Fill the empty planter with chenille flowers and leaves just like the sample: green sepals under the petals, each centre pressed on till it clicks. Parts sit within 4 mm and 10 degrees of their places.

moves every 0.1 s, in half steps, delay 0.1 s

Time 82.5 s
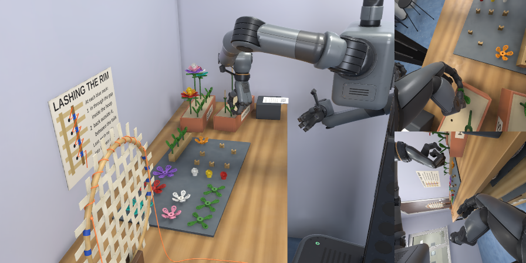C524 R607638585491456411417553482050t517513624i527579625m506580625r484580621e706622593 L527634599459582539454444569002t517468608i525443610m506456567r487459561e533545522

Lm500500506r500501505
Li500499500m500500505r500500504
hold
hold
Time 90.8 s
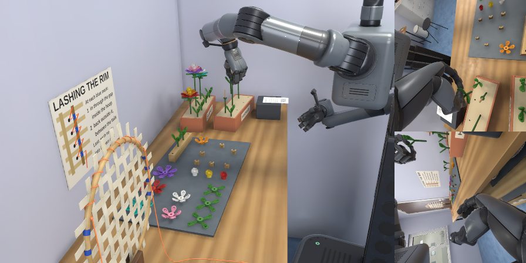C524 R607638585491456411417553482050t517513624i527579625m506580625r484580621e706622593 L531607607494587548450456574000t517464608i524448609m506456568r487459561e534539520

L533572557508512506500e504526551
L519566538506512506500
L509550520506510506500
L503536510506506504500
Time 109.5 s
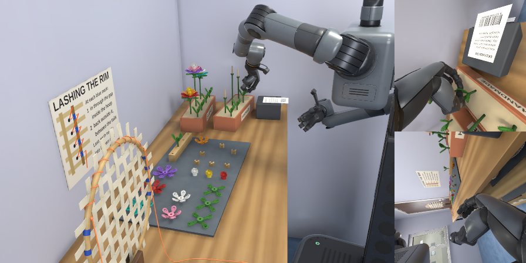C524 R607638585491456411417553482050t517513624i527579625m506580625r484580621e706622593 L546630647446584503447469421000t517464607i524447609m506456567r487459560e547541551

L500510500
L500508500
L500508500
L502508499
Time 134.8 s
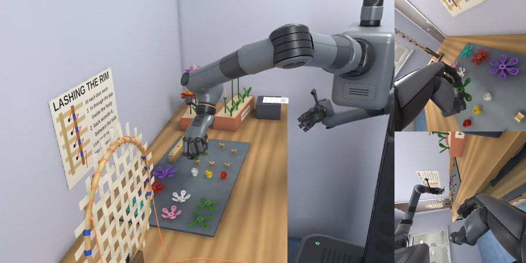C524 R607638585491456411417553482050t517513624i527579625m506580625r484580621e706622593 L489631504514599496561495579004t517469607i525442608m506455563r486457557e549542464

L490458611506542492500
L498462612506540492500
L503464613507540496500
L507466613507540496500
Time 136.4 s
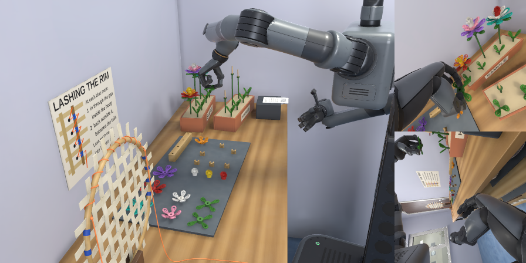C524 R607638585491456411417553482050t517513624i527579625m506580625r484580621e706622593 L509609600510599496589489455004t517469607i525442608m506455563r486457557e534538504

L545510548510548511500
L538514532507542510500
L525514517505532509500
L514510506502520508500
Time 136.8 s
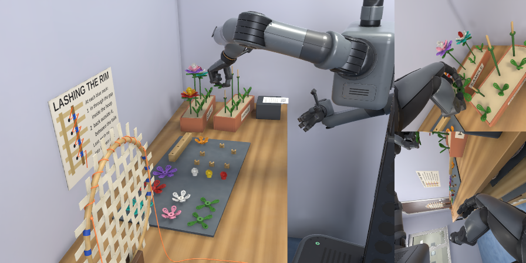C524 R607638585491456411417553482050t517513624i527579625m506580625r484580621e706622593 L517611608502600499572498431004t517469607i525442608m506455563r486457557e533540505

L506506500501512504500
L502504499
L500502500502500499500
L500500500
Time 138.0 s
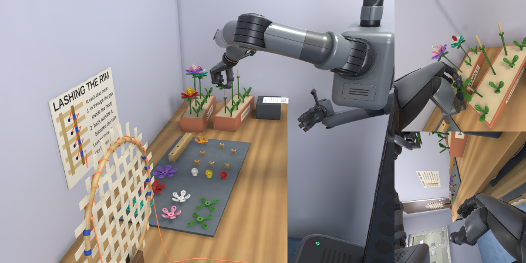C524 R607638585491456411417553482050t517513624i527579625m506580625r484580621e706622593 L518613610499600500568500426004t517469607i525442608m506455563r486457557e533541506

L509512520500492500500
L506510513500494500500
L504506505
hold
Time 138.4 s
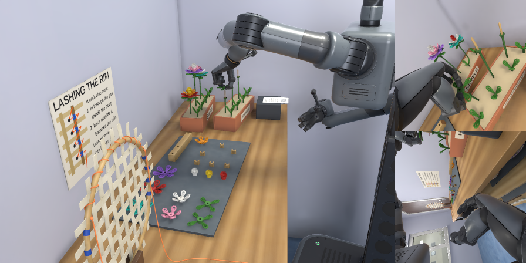C524 R607638585491456411417553482050t517513624i527579625m506580625r484580621e706622593 L520615613499600499571500429004t517469607i525442608m506455563r486457557e532541510

hold
hold
L500500500
L500502500
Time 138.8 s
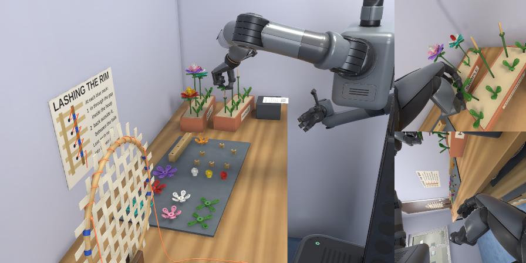C524 R607638585491456411417553482050t517513624i527579625m506580625r484580621e706622593 L520615613499600499571500430004t517469607i525442608m506455563r486457557e533541510

L499504498
L499504498
L500504500
hold
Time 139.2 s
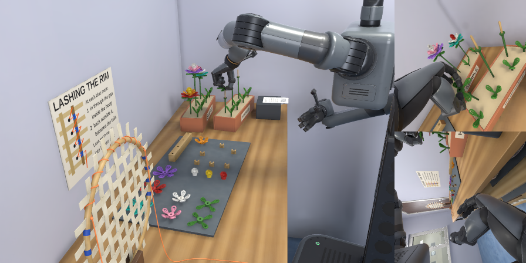C524 R607638585491456411417553482050t517513624i527579625m506580625r484580621e706622593 L519616613499600499571500430004t517469607i525442608m506455563r486457557e532541510

L500504500
L500504500
L500504500
L500506500
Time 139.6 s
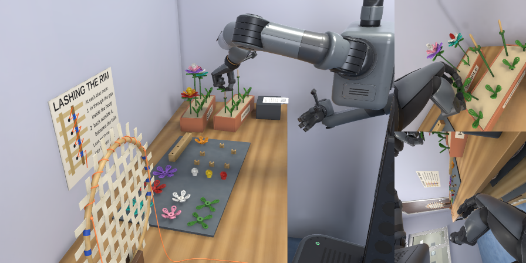C524 R607638585491456411417553482050t517513624i527579625m506580625r484580621e706622593 L519617613499600499571500430004t517469607i525442608m506455563r486457557e532542510

L502510499
L502510499
L500510500
L500508500
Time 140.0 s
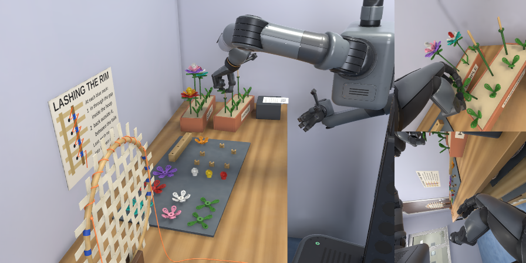C524 R607638585491456411417553482050t517513624i527579625m506580625r484580621e706622593 L519619613499600499571500430004t517469607i525442608m506455563r486457557e532543510

L500508500
L500510500
L500510500
L500510500
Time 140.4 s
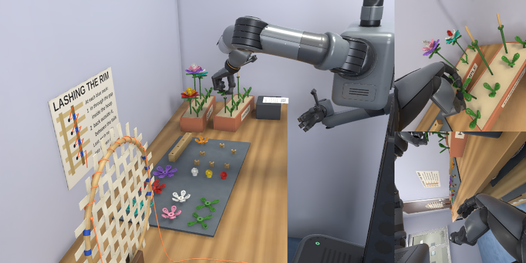C524 R607638585491456411417553482050t517513624i527579625m506580625r484580621e706622593 L519621613499600499571500429004t517469607i525442608m506455563r486457557e532544511

L500510500
L500510500
L500510500
L500510500
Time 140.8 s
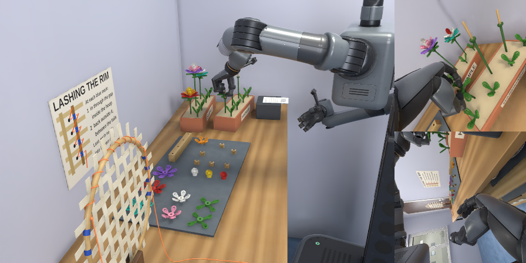C524 R607638585491456411417553482050t517513624i527579625m506580625r484580621e706622593 L519623613499600499571500430004t517469607i525442608m506455563r486457557e532545512

L500508500
L500506500
L500504500
hold
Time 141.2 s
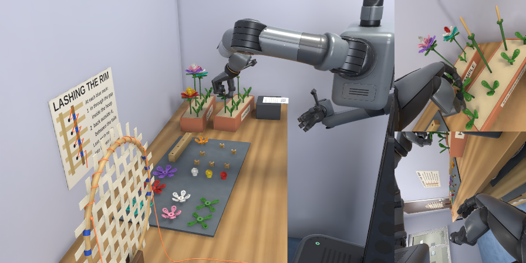C524 R607638585491456411417553482050t517513624i527579625m506580625r484580621e706622593 L519625613499600499571500430004t517469607i525442608m506455563r486457557e531545512

hold
Lt502497499
Lt501499500i500502499
Lt500501500i500499500
Lt500501500i500498500
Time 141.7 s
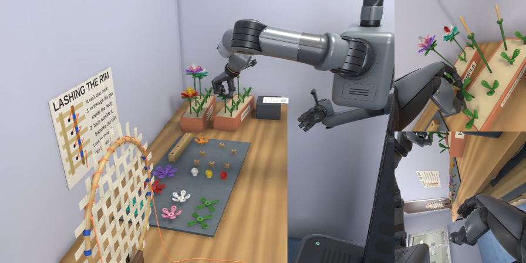C524 R607638585491456411417553482050t517513624i527579625m506580625r484580621e706622593 L519625613499600500571500430006t517470607i525441609m506455563r486457557e531545512

Lt500502500i500498500
Lt500503500i500498500
Lt500506501i501493500m500501502r500501502
Lt501505500m500501505r500501505
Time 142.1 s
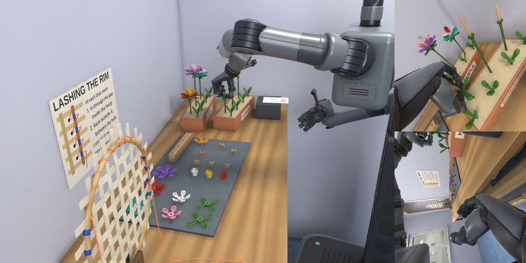C524 R607638585491456411417553482050t517513624i527579625m506580625r484580621e706622593 L519625613499600500571500430009t517473607i525439609m506455563r486457557e531545512

Lt501501500m500500506r500501505
Li500498500m500500506r500501506
Lm500500506r500501505
Lm500501505r500501504
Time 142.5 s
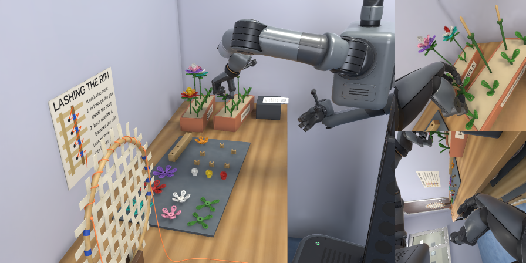C524 R607638585491456411417553482050t517513624i527579625m506580625r484580621e706622593 L519625613499600500571500430014t517475607i526433609m506456571r487459564e531545512

hold
Lr500500501
Lm500500501
L500500500500498500500
L500500500500492500500
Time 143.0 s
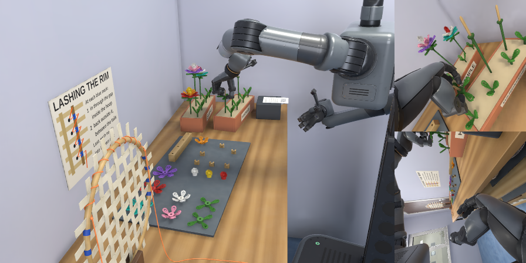C524 R607638585491456411417553482050t517513624i527579625m506580625r484580621e706622593 L519625613499600500571500430014t517475607i526433609m506456575r487460566e531545512

L500500500500486500500
L501500497500484500500
L501500497500484500500
L500500500500488500500
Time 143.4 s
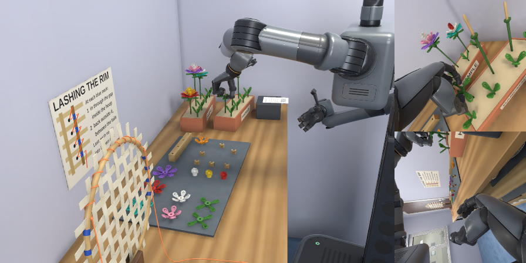C524 R607638585491456411417553482050t517513624i527579625m506580625r484580621e706622593 L519625613500600500579500438014t517475607i526433609m506456575r487460566e532545514

hold
hold
hold
Lt500495500i500505500
hold
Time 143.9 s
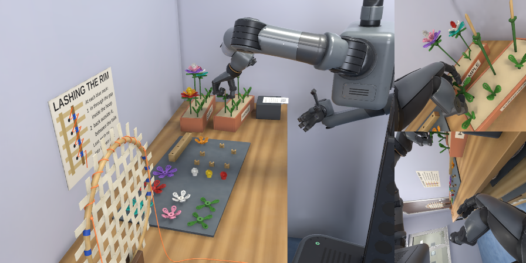C524 R607638585491456411417553482050t517513624i527579625m506580625r484580621e706622593 L519625613500600500580500440014t517475607i526433609m506456575r487460566e532545514

Li500505500
Li500505500
Lt500499500i500505500
Lt500503500i500501500
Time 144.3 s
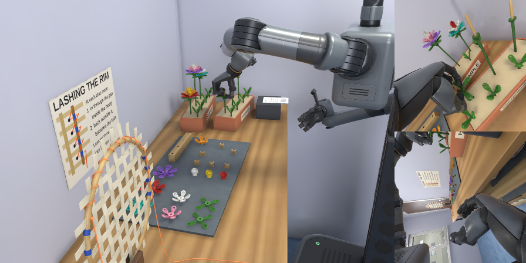C524 R607638585491456411417553482050t517513624i527579625m506580625r484580621e706622593 L519625613500600500580500440006t517470608i525440609m506456575r487460566e532545514

Lt500500499i500501499m500500499r500500499
Lt500498498i500501498m500500497r500500497
Li500502499
Lt501497499i500503499m500500497r500500497
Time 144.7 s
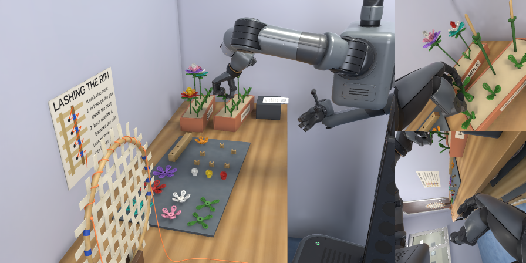C524 R607638585491456411417553482050t517513624i527579625m506580625r484580621e706622593 L519625613500600500580500440006t517470606i525440608m506456573r487460564e532545514

Li500504499m500500497r500500497
Lm500500497
Lt500497500m500500497r500500497
L500500500500504500500i500504499m500500497
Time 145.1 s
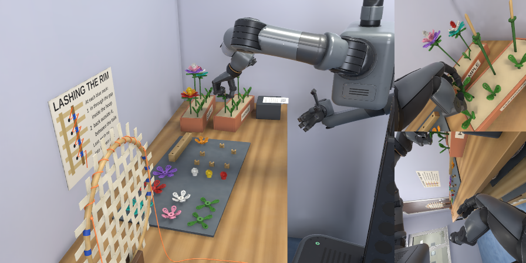C524 R607638585491456411417553482050t517513624i527579625m506580625r484580621e706622593 L519625613500600500580500440005t518470607i525441608m506456569r487460561e532545514

L500500500500512500500m500500497r500499498
L500500500500516500500
L500500500500518500500t501496499m500499498r500499499
L500500500500516500500
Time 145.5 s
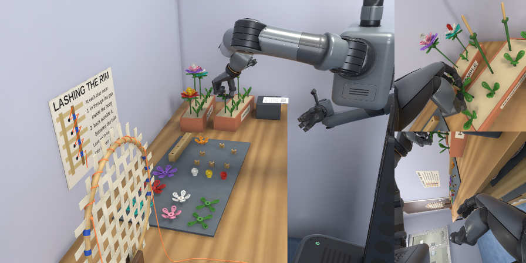C524 R607638585491456411417553482050t517513624i527579625m506580625r484580621e706622593 L519625613499600499573500432005t517470607i525442609m506456566r487459559e531545512

L500500500500514500500
L500500500500510500500
hold
hold
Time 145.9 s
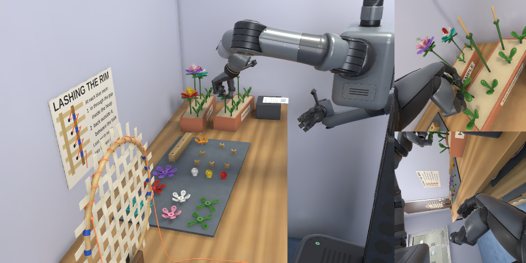C524 R607638585491456411417553482050t517513624i527579625m506580625r484580621e706622593 L519625613499600499568500426005t517470607i525442609m506455565r487458558e531546511

Lt501497499
Lt500499500i500501500
Lt500501500i500499500
Lt500502500
Lt500502500i500498500
Lt500503500i500497500
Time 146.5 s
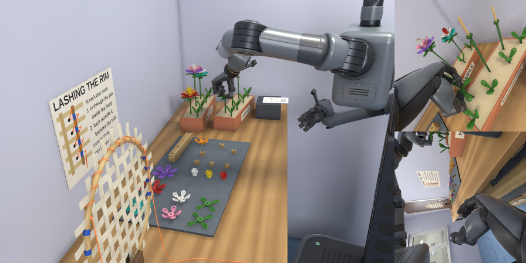C524 R607638585491456411417553482050t517513624i527579625m506580625r484580621e706622593 L519625613499600499568500427008t517472608i525440609m506455565r487458558e531546511

Lt500506500i501492500m500500502r500500501
Lt501504500m500501505r500501504
Lt501501500m500501507r500501506
Lm500501506r500501506
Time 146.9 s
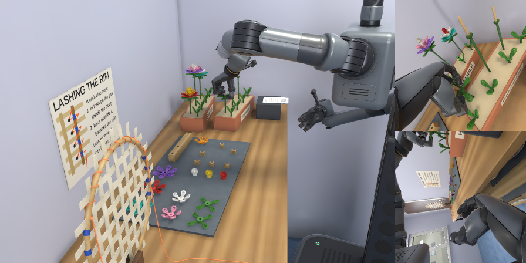C524 R607638585491456411417553482050t517513624i527579625m506580625r484580621e706622593 L519625613499600499568500427016t517477608i526433609m506456570r487459562e531546511

Lm500500504
Lt500499500m500500503r500500502
Lr500500501
Lr500500501
hold
L500496500
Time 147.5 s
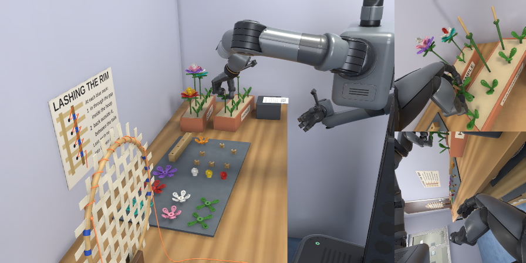C524 R607638585491456411417553482050t517513624i527579625m506580625r484580621e706622593 L519625613499600499568500427014t518475608i526432609m506456575r487460566e531546511

L500478500
L500458500500498500500
L498448501496492499500e508472504
L494446500492484501500e511466513
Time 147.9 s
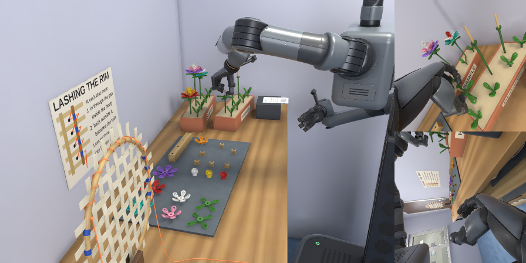C524 R607638585491456411417553482050t517513624i527579625m506580625r484580621e706622593 L519617613499600498570499429014t518475608i526432609m506456575r487460566e532542510

L484460490484470503500e511470526
L476474476478458505500e512472536
L469484457475452508500
L466492440476450510500
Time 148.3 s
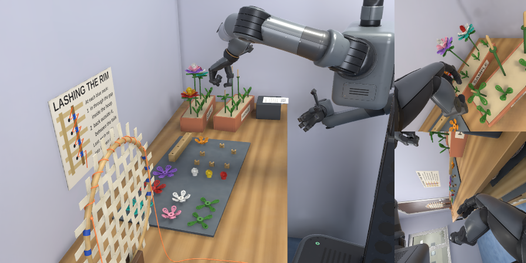C524 R607638585491456411417553482050t517513624i527579625m506580625r484580621e706622593 L514611607499599484587493452014t517475608i526432609m506456575r487460566e535536516

L464498421476448512500
L461504405478448511500
L462510395481450512500
L464514388482454514500
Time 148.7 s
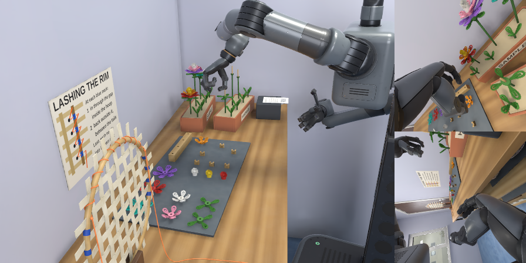C524 R607638585491456411417553482050t517513624i527579625m506580625r484580621e706622593 L507611590500596471599496485014t517475608i526432609m506456575r487460566e535533516

L466516383482456516500
L470520381486458515500
L475522382488460514500
L476524382488462514500e502500460
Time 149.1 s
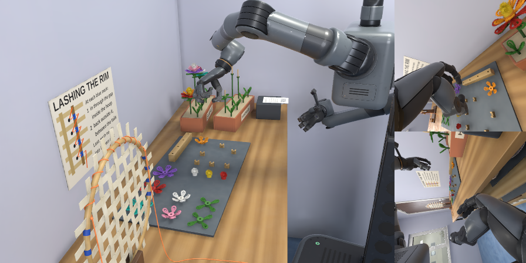C524 R607638585491456411417553482050t517513624i527579625m506580625r484580621e706622593 L500615561501592460597508521014t517475608i526432609m506456575r487460566e535533506

L476524382490464516500
L481526382492466515500
L483528382495466516500
L485528381497466516500
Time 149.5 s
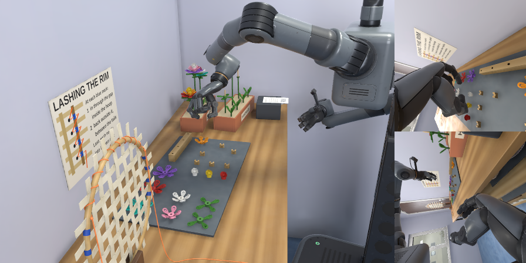C524 R607638585491456411417553482050t517513624i527579625m506580625r484580621e706622593 L496620538502590456588519542014t517475608i526432609m506456575r487460566e536534498

L487530382499466515500
L489530382499468517500
L492530383501468516500
L493532382503466516500
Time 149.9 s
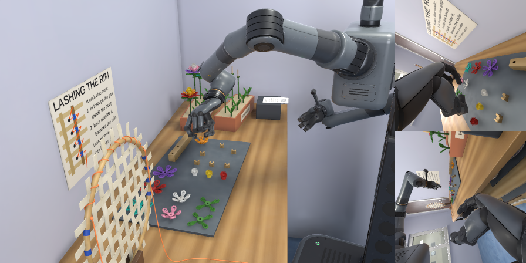C524 R607638585491456411417553482050t517513624i527579625m506580625r484580621e706622593 L494627509502590457569530565014t517475608i526432609m506456575r487460566e539538481

L496534384507466517500
L498538383512466517500e529512440
L502540384516464518500e535520434
L508540388520460517500e542526430
